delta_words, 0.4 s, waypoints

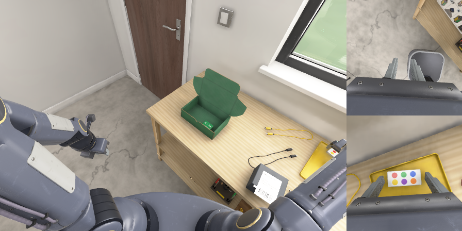R 816 735 322, 44 87 23, 47 0 -88, 98. L -298 616 286, 2 98 17, 99 0 -11, 30. Base. Head 6 52. Camera 768, 0 79 61, 100 0 0

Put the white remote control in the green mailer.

R down 10 ccw 1 B500500501 E500500
